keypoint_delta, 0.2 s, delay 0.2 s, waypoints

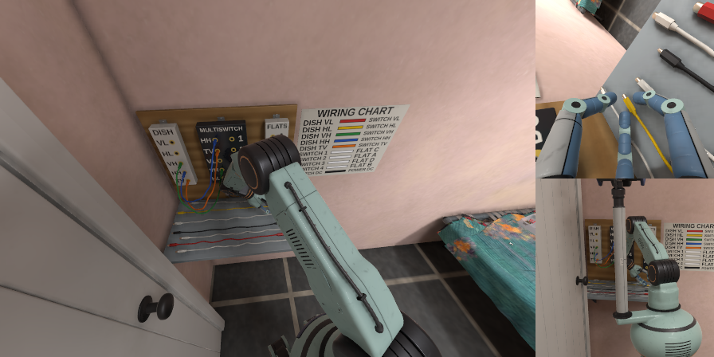R 26 665 528, 66 73 19, -71 68 -18, 27, tips 0 -22 147, 19 11 147, -18 11 146. Base. Head -25 43. Camera 1544, 0 69 73, 100 0 0

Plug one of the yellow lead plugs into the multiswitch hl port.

R496516508503494509505496507t500501500i500500500m499500500 B500500500
